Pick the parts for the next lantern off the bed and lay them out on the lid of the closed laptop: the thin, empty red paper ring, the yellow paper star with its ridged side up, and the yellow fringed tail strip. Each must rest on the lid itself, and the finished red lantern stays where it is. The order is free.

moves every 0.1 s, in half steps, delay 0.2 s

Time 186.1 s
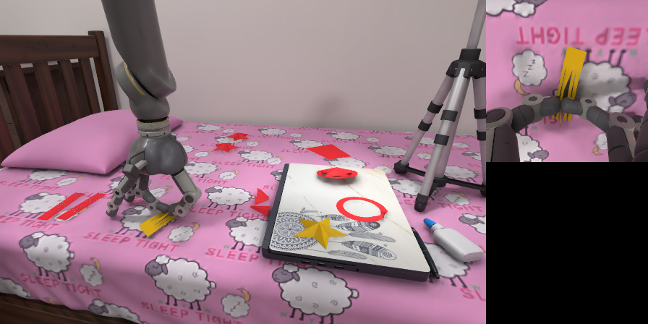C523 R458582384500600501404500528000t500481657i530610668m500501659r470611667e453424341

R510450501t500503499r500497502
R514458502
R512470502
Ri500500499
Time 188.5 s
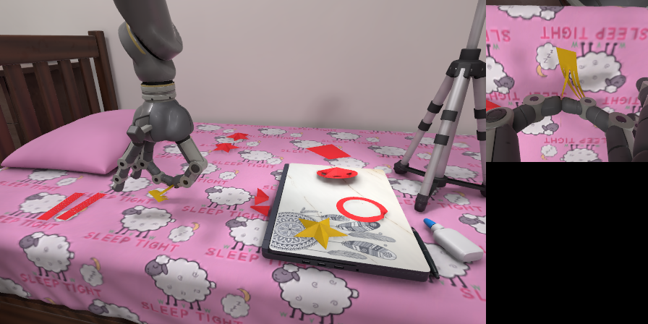C523 R465567385500600500404500528000t500482657i530606671m500501660r470606671e453417330

R591480511500510502500
R595486514501512504500
R599494514501512504500
R601498512502512502500
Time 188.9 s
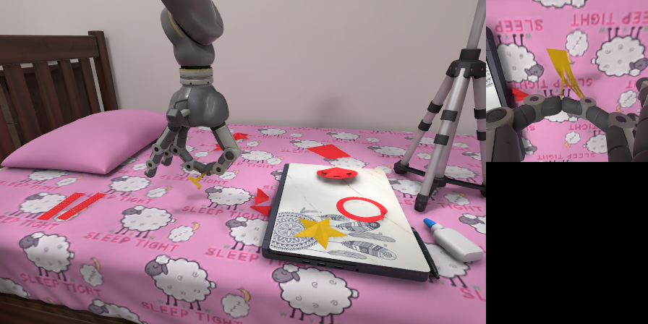C523 R484562387497600501406497535000t500482657i530606671m500501660r470606671e460421325

R601500512502512502500
R599500512502510502500
R599502512502510502500
R599500512502512502500
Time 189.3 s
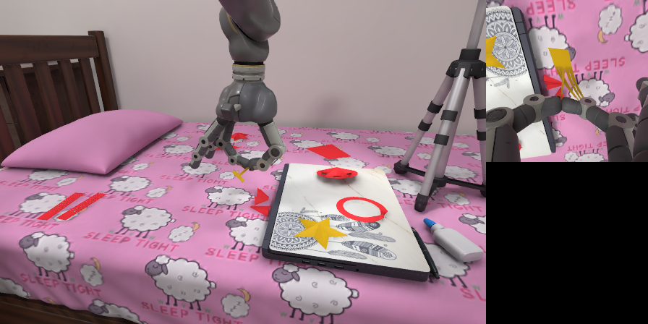C523 R506562390495600502410495543000t500482657i530606671m500501660r470606671e469430324

R599502512502512502500
R597506512502510502500
R589522511500506500500
R574538509m500498498
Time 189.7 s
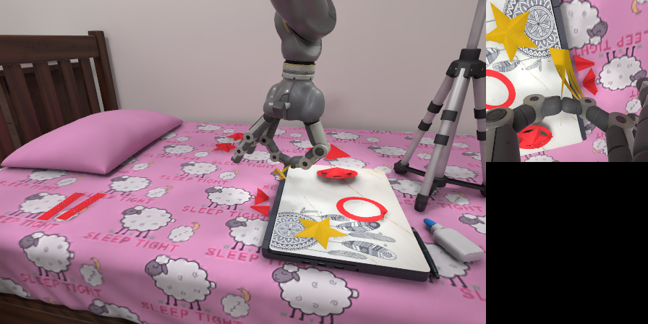C523 R528563392493600504414492550000t500482657i530606671m500501660r470606671e477443326

R550552507502502498500
R529556504
R512552502
R503542504
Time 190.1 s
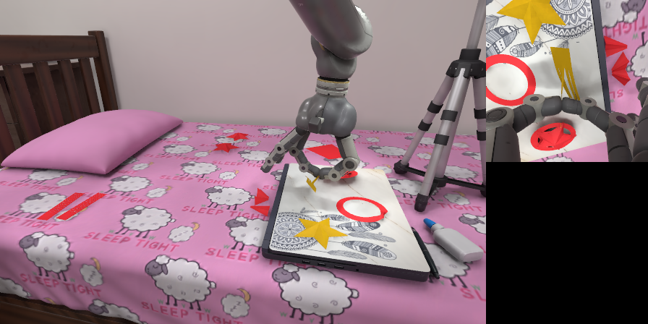C523 R540573394492600504415491552000t500482657i530606671m500501659r470606671e482458330

R500530502
R500520500
R500510498
hold
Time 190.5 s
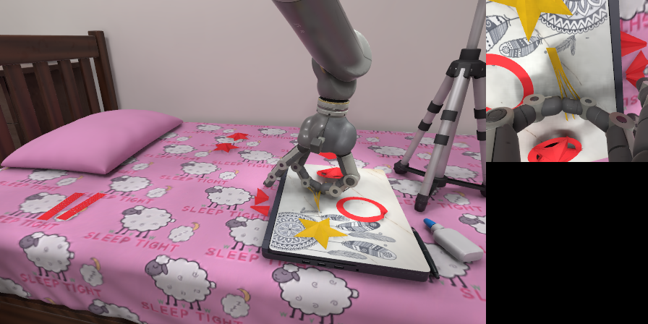C523 R541580394493600504415492552000t500482657i530606671m500501659r470606671e483463331

hold
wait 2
Rt500497500i500505497m500506500r500505497
Rt500489502i500513491m500520501r500512492
Rt500484502i500515489m500524501r500515489
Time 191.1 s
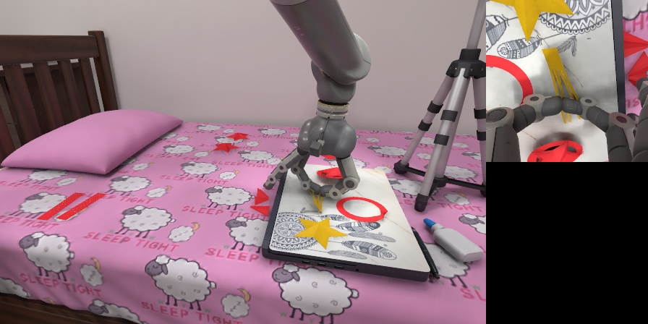C523 R541581394493600505415492552000t500482657i530607670m500502659r470607670e483463331

Rt500485502i500514489m500524501r500513490
Ri500508493r500509493
Rm500508500
hold
